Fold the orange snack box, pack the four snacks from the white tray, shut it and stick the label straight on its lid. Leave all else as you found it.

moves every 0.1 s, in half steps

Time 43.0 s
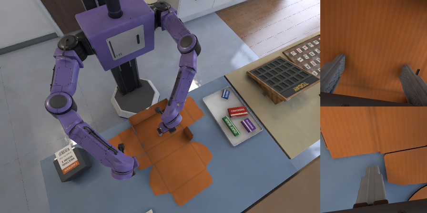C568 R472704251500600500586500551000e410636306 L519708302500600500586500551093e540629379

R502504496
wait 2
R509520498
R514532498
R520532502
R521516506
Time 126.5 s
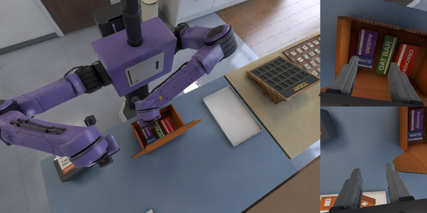C568 R461639262497600499584503553040e387609286 L496673301500600500587500549052e558592352

L608444571501498502497e594468591
L612452572503496500500e593480599
L611454574503496497497e587488605
L611454574e581498613
L611452574502498499497e575506618
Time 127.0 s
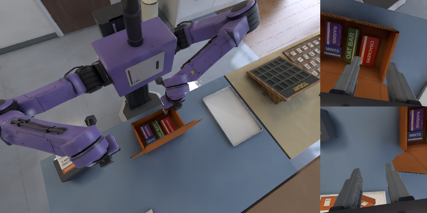C568 R462639262497600499584503553040e387609286 L521661317499600499586501551046e579587376

L613454574e569516623
L613452574502498499497e559526624
L612454572e549536621
L611454574503498497500e541546618
L611454574503498497500e531552613
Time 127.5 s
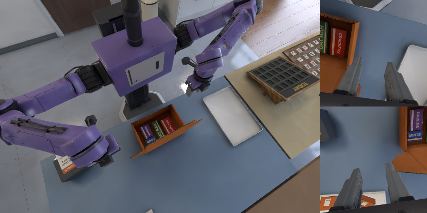C568 R462639262497600499584503553040e387609286 L547650334499600499585501552040e593594406

L611454574e529568602
L612454572e526576589
L592462558e519566562
L553478534
hold
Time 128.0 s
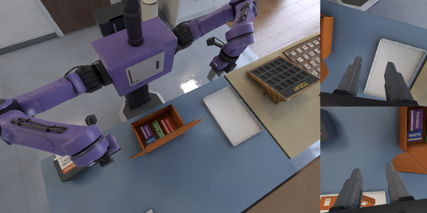C568 R462639263497600499584503553040e387609286 L569641349499600499585501553040e598609424

hold
L499500498502498499500
hold
hold
R501496502 L501496502
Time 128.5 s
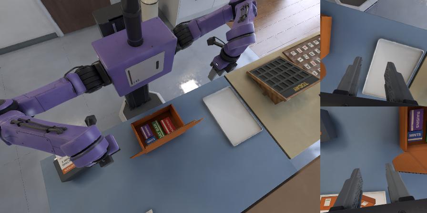C568 R462639262497600499584503553040e387609286 L569641349500600500585500553040e598609424

R500486500e500486500 L500486500e500486500
R499470498e500470500 L499470498e502470499
R500454500e500454500 L500454500e500454497
R500442500e501446502 L500442500e499446498
R500440500e501446502 L500442500e497444500
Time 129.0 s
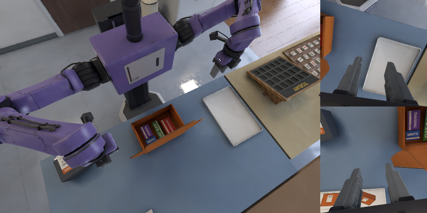C568 R462632262497600499584503553040e387602286 L569633349500600500585500553040e598602424

R500444500e501448502 L500444500e497446500
R498450501e500450500 L500452500e500452500
R500452500e500450500 L500452500e500452500
R500452500e500452500 L500452500e500452500
R500454500e500454500 L498454501e500454500
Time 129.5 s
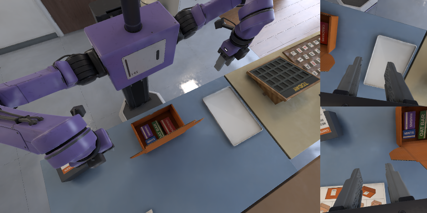C568 R462619262497600499584503553040e387590286 L569620349500600500585500553040e597590424

R498454501e500454500 L500454500e500454500
R500458500e499456498 L500458500e501456502
R500468500e497462497 L500468500e503462500
hold
hold
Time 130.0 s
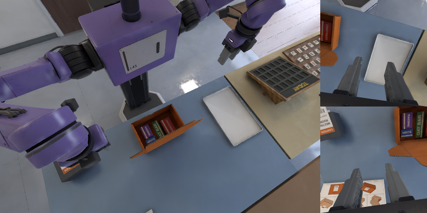C568 R462611262497600499584503554040e387581286 L569612349500600500585500553040e598580424

hold
hold
hold
hold
B500500495
B500500481
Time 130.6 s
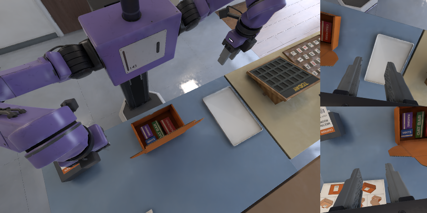C568 R461611262497600499585503553040e386581286 L569612349500600500585500553040e598581424

B500500463
R496500498 L497498497 B500500452
R494500500 B500500454
B500500468
B498500487
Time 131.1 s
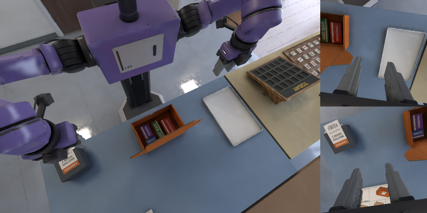C568 R443611265497600499591503541040e373581300 L562612335500600500591500540040e602580405

R507498502 L507500505 B490500499
B477500502
B463500501
B452500500
B444500500
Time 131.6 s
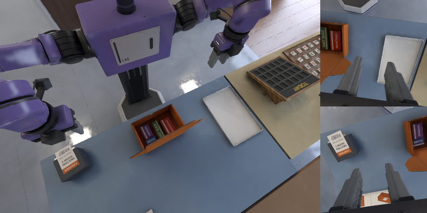C568 R438611278497600500591503541040e367581313 L557612348500600500591500540040e596581419

B440500500
B440500500
B444500500
B451500500
B462500500
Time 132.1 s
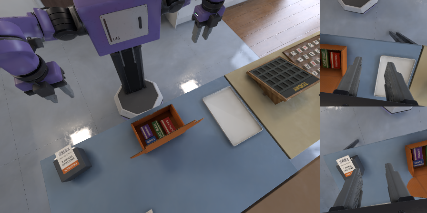C568 R425611307497600499591503541040e355581341 L544612377500600500591500540040e584581446

B475500500
B490500502
B499500511
L505504490 B501500525
B500500535
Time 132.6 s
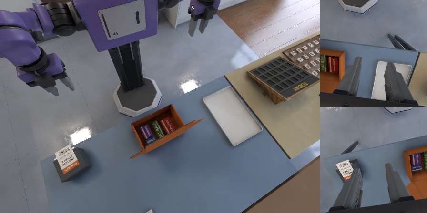C568 R427611310497600499590503543040e355581343 L543612384500600500590500543040e581581456

B500500530
R499496508 B500500515
hold
hold
R498502494
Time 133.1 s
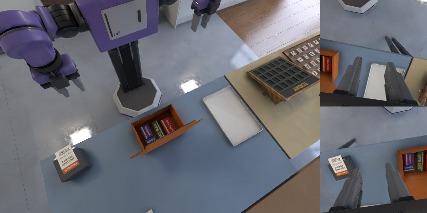C568 R434611310497600499587503548040e360581338 L546612390500600500588500548040e579581464

hold
hold
hold
hold
hold
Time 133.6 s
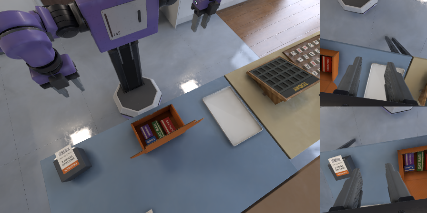C568 R434611310497600499588503548040e360581338 L546612390500600500588500548040e579581463

R520518475500494500500 L503516458500506500500
R542534454500486497500 L508532417498514501500
R557546435499464496500 L513546386496536501500
R559550428499444493500 L514548378493558501500e508504411
R558550429499428490500 L512546379490572503500e510518410
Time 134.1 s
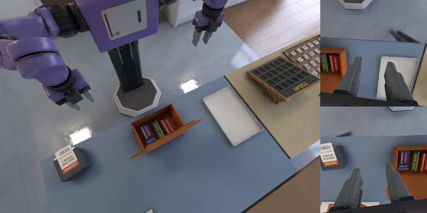C568 R442618300499600499576501565040e367581332 L548619372499600499595501530040e580578450

R556548433498424489500 L509546384490576503500e507526410
R556546436497424487500 L510546386487576503500e503530411
R557546435497424487500 L510546386487578503500e497536410
R559548434498424489500 L512546382487578503500e493540411
R559548431497424490500 L512546382489576502500e486544407
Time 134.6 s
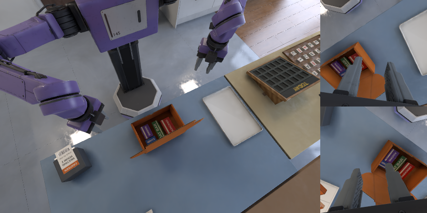C568 R456629285508600501525497597040e378588323 L550629346493600493595504469040e580584428

R558548432497424490500 L512546382489576502500e479548405
R556548433498424489500 L510546383489576502500e471552404
R557548435498424489500 L510546383489576502500
R559548434498428489500 L510546383489572502500
R558548432497446490500e595538479 L512548382491554502500
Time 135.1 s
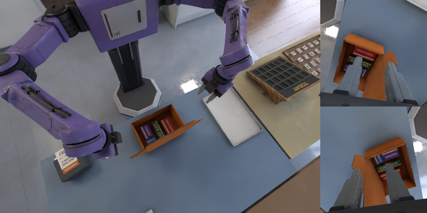C568 R469640269514599508466498594040e396596316 L553640318487599492560502420040e572595405

R554544438498468494500e597534488 L511546390493534501500
R537530457497486497500 L506530427
L503512466
R503500497 L500500494
hold
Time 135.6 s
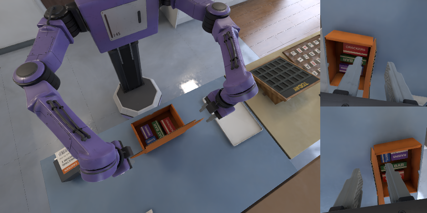C568 R477646261515598509452499588040e410601315 L555646303485599492548501412040e560600391

hold
L502500499500500500500
hold
R499502498 L500500500
R497502500
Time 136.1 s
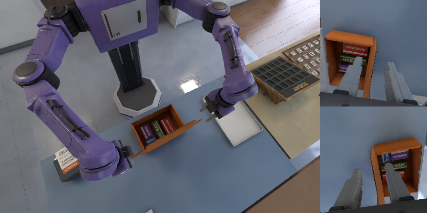C568 R477646261515598509452500588040e409601315 L555646303485598492548500412040e560600391

hold
R499500498 L500500500
hold
hold
hold
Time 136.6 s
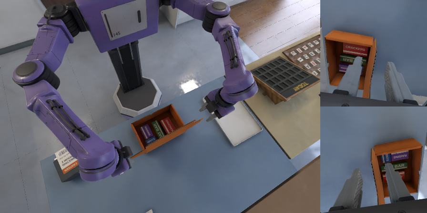C568 R477646260515598509452500588040e409601315 L555646303485598492548500412040e560600391

R507528505 L496528498
R514556507501498502497 L490558495503500500497
R518578506 L488580492504500502500
R517576504503498503497 L489578491
R511552504e508516501 L495554494e493530492
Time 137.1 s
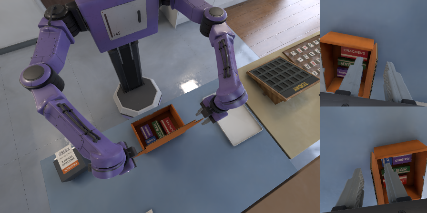C568 R479658261514599510452498587036e412605315 L553658302484599494548502412037e558605389

R507522505500500500464e504518499 L496524498500498500463
Re497512500
hold
hold
R498500501500504500500 L498498501500496500500
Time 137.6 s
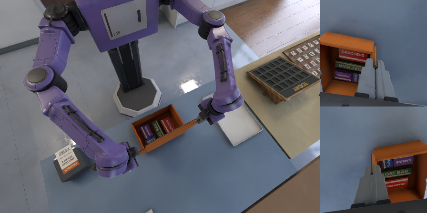C568 R480661262514599510452498588002e412607315 L553661302484599494549502413005e558607389

R495498512500528500500 L493498511500472500500
R491498523498554501500 L486498520500446500500
R491498529498562501500 L481498524500440500500
R494500526500554500500 L480496520500446500500
R497500521500546500500 L482498516500454500500e520488520
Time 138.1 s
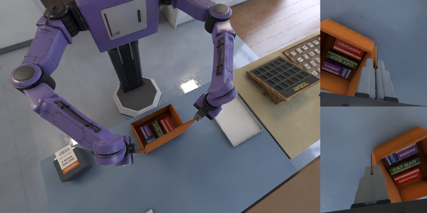C568 R478661266516599503484499599002e403605315 L550661305488599488575501434005e565604395

R498500520500544500500 L484498511500456500500e514488517
R501498520500542500500 L482500510500458500500e509488511
R503498521500542500500 L481498508500458500500e505488506
R504498520500542500500 L479498510500458500500
R505498522500542500500 L480498507500458500500
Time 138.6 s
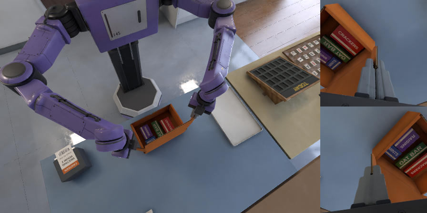C568 R478661271517599497519500598002e397602315 L546661308494599485593500464005e567601398

R507500520500542500500 L480500504500458500500
R508500519500542500500e498488501 L480500504500458500500
R510500518500542500500e503492500 L479498503500458500500
R510498518500542500500e503494500 L479498503500458500500
R513498518500542500500 L479498500500458500500
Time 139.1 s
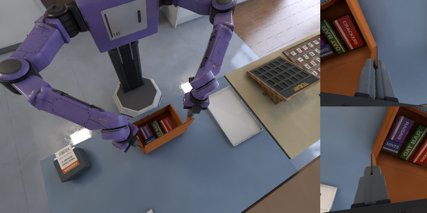C568 R480661275515599491552500585002e396599316 L542661309500599483600500498005e566596398

R511498516500542500500 L479498497500458500500
R514500517500540500500 L479498497500458500500e483488486
R516500515498542501500 L478498495500456500500
R523500517498554501500 L475498492499444498500
R524500519496564498500e530478501 L471498491496436498500
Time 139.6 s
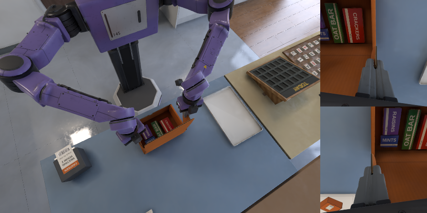C568 R483661279510598486580500560002e400595316 L537661308506599484594500535002e562592394

R511508525485548492500 L473510502485452492500
R495516528473522484500 L479518518473478487500e511474519
R482526537461504479500 L479528534461496479500e526476533
R475534542454500477500 L478536542452500475500e525480532
R477542541448500473500 L478544542448500473500e507482515
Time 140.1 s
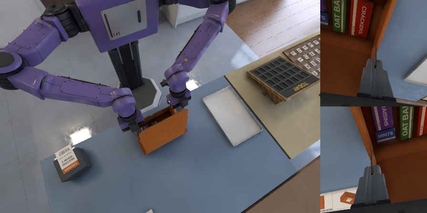C568 R482665286519590461591499542002e391595318 L531665312522590464584501554002e562586398

R479550539447500472500 L480552541447500472500e495494497
R482554534447500472500 L483556536447500472500e485516479
R485554529450500472500 L485556529447500472500e477540464
R489552520452500475500 L488556523452500475500e474558457
R492548515456500477500 L490550516456500477500e479578460
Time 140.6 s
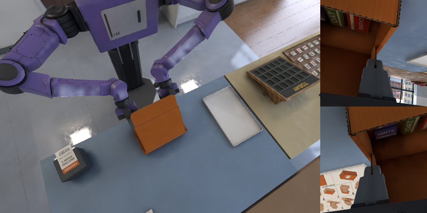C568 R478677293537560429590496544002e384607318 L527677320539560431585504552002e560590393

R495538512466500482500 L493542511466498482500e489586472
R498526507478500487500 L495530507477498488500e500572487
R501500502500500500500 L501504502499500498500
R503478497518500511500 L505482496518500508500
R506464492531500518500 L508466491533500517500
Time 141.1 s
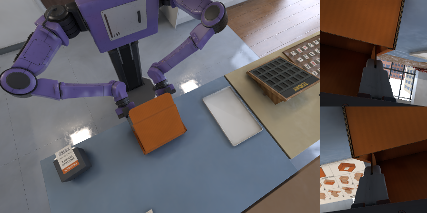C568 R477681295541549423589495544002e385612318 L526681321543549424585505552002e560599391

R508460488534500518500 L508464488536500517500
R508466488527500513500 L508470488529500515500
R508474491518500508500 L505478490520500511500
R505486496508500503500 L502488493511500507500
L502496496
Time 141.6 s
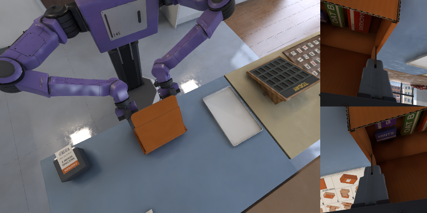C568 R479675293534569436590496544002e384603318 L527674319536568436585504553002e562589396

R502498499497500500500
hold
R502498499
R502498499497500500522 L500500497503500500522
hold
L502500499500500500500
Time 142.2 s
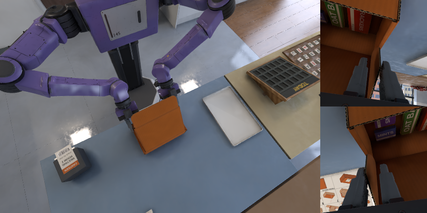C568 R479674293534569436590496544024e384602318 L527674319536569437585504553024e562589396

hold
R495496504 L498494507
R481470527497494503500 L488468529502506496500
R467448547492486509500 L479444552507514489507
R468460546480476523500 L486442554517526477500e509448532
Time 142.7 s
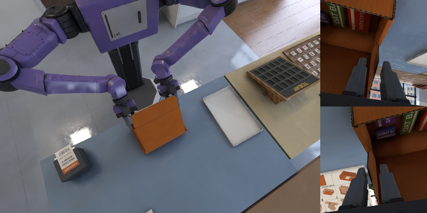C568 R476670296535568435588499547024e380601320 L526670323535568436587501550031e563585399

R481492527468466533500e496498501 L503456540528534468506e503456529
R494518508459462541500e518506493 L518470521536540462500e501462523
R499526498457460545497e523512490 L523478512537542460507
R499524498456460543500e528502489 L523476512537544457500
R495524504456460543495e528500489 L519474516536544459506
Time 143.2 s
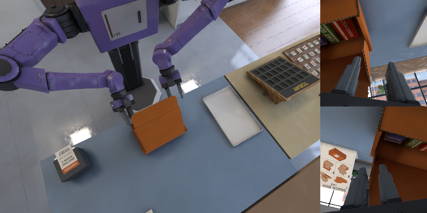C568 R474672299536557426565541564021e382601319 L528662330537574443593466516044e564576405

R494522505456460543500e523500490 L518472518536544459500
R495524504456458543494e523504493 L520470511537544460503
R496524501456458543500e523496493 L526446478538548473500
R496524501456460543497 L529416441538552486504
R497524503457460542500e540484492 L530396419540554497500e518504521
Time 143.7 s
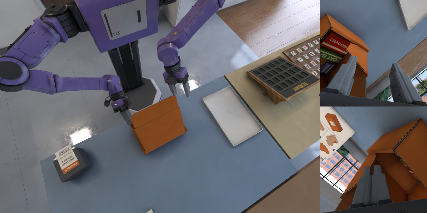C568 R472677300545543421522580556005e388600317 L533651328536580452578446469057e564571410

R498524504457460542495e587452491 L525394413541556499503e505514493
R497524503457460542500e635428498 L497410408541558499500e477520454
R497522497457462539500e655430509 L461434402538558499504e444520419
R509524479471476528500e621462512 L421464407534550500500e416524398
R520524467e576492509 L395488414527540501503e396530397
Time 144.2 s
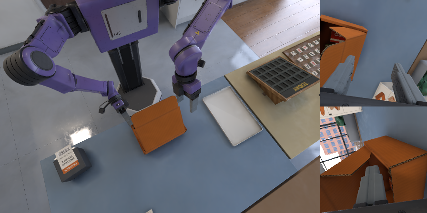C568 R473682300557532424482595527000e414589318 L530632306518593468554464424064e557575399

R518526472e539512503 L377506421516524500500e387532408
R507526486500500500500e523518499 L375516425504510499503e379536420
R502518499 L376526429499502498500e373544432
L386532437e371550445
L423526456e409538467
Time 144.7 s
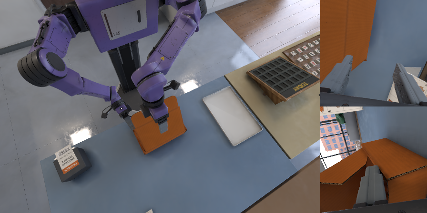C568 R475686296557531424481595524000e420591318 L502636289514596474546471416070e528584380

L465514477
hold
hold
hold
hold
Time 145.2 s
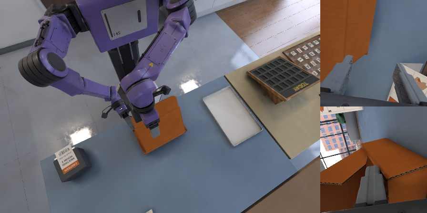C568 R475686296557531424481595524000e420591318 L498637286515595473546469417070e523587378

L500502497
L502502496
L503504495
hold
hold
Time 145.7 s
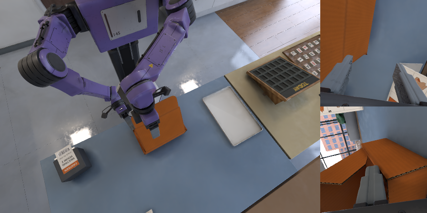C568 R475686296557531424481595524000e420591318 L498638286515595473546469417070e522587378

hold
L489508515488500492500
L478516532475500487500
L472526550471502485500e547442531
L473534555477502488500e531454526
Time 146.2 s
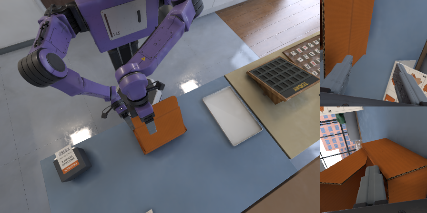C568 R475686296557531424481595524000e420591318 L495640291521590462543456421070e528580382

L475544551486500493500e516474515
L475548545495500497500
L482550534
L488550523
L493550514
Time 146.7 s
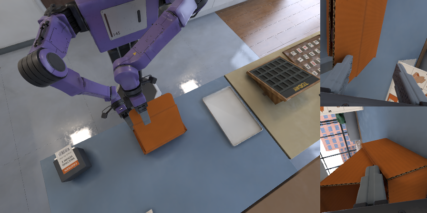C568 R475686296557531424481595524000e420591318 L490650300524586456541450424069e530576384

L497550508
R498508501 L498554501e498524489
L503560495e498530486
L507558489e495532485
L508554485
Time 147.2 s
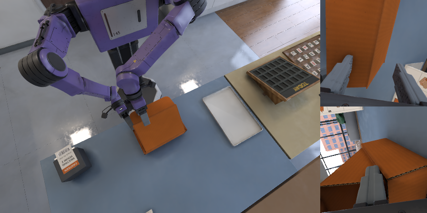C568 R475686296557531424481595524000e420591318 L489661302524587456542450424069e529581381

L510544481
L512536477
L513526475
L513518478
L508512485496500498500
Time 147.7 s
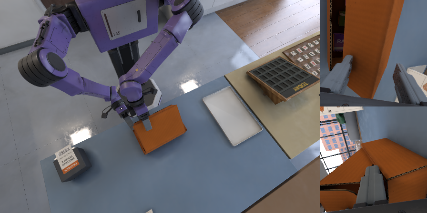C568 R475686296557530424481595524000e420591318 L491668298524587457542451424070e528586379

L503512495495500497486
L500510500495500497500
L500510503495500497500
L500508503496500498497
hold
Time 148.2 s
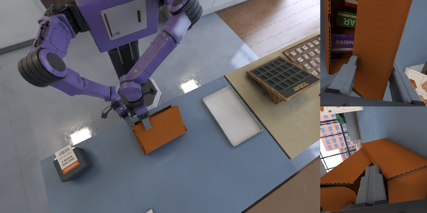C568 R475686296557530424481595524000e420591318 L491670298525585453541447426054e527585379

hold
L502502496500500500490
L502502496500500500490
L502504499500500500494
hold
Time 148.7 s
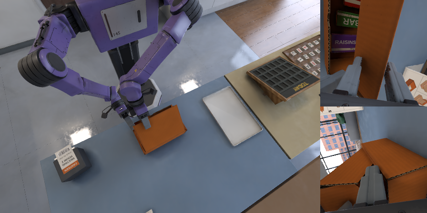C568 R475686296557530424481595524000e420591318 L491670298526585453541447426040e527585379

hold
hold
R494500505
R487490509e507476508
R485490510e509476508
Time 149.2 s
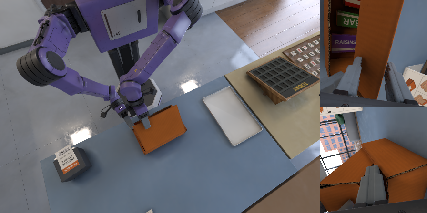C568 R473685297557532424480595525000e420590318 L491670298526584453541446426040e527585379

R492492507
hold
hold
L502500499
hold
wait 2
